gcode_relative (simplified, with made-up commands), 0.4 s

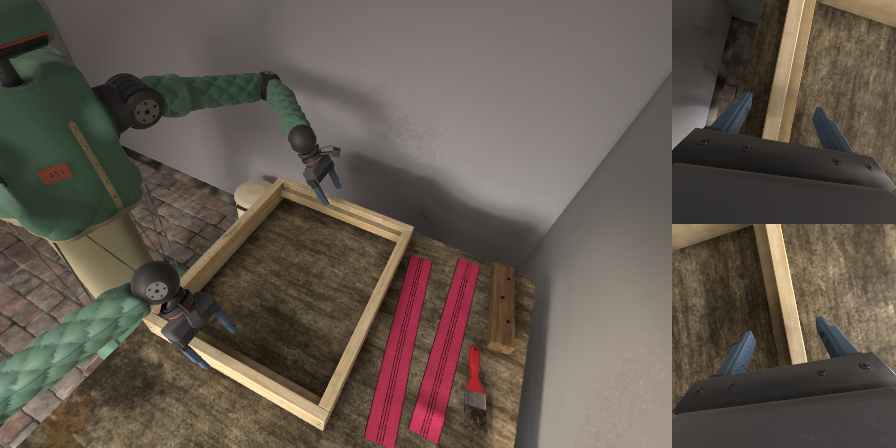R 750 -51 103, 53 11 -84, 20 -98 0, 85. L 631 531 104, 53 11 -84, 20 -98 0, 85. Camera 1128 -186 890, -37 57 -73, 79 61 7

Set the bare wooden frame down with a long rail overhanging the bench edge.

T1 G91 G1 X23.9 Y4.4 Z-37.1
T2 G91 G1 X24.8 Y3.9 Z-38.6
